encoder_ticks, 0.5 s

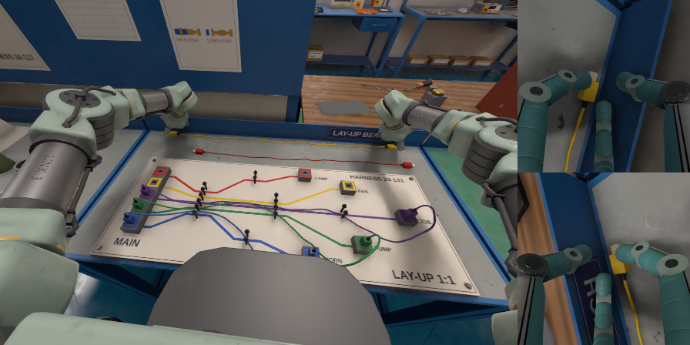R joints 89 30 -109 50 -144 80 66, 730 -446 868, 38 -55 -75, -43 61 -66, 29, tips 0 -22 146, 20 11 146, -20 11 146. L joints 92 28 -118 52 -138 79 72, 727 429 867, 37 56 -75, 42 62 67, 30, tips 0 23 146, 20 -11 147, -20 -11 146. Torso joints 308. Base. Camera 106 8 1340, 66 7 -75, 10 -99 0
3062,2389,803,2617,409,2956,2797,29,0,-22,146,20,11,146,-20,11,146,3099,2365,703,2642,474,2944,2864,30,0,23,146,20,-11,147,-20,-11,146,308,0,0,2048

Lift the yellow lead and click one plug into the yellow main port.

3029,2371,819,2544,421,2911,2785,29,0,-22,146,20,12,147,-19,11,146,3065,2358,719,2583,484,2899,2851,30,0,23,146,20,-12,147,-21,-11,147,308,0,0,2048
